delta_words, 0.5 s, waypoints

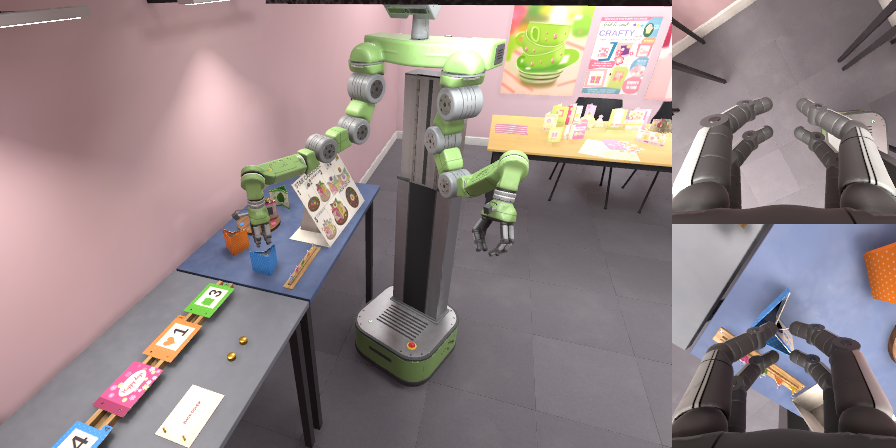R -311 823 1229, -2 100 -1, -39 0 92, 12, tips 18 -14 147, 18 14 147, -18 14 146, -18 -14 147. L 426 719 982, -24 91 -33, -63 11 77, 25, tips 18 21 147, 18 -20 146, -18 -20 146, -18 20 146. Base. Camera 952, -2 53 85, 100 4 0

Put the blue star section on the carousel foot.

R left 1 down 33 near 1 tipaway 1 ccw 4 tipright 1 close 1t500501500i500500500m500501500r500500500 L right 0 tipaway 0 open 1t500500500i500500501m500500501r500500501 B500500500
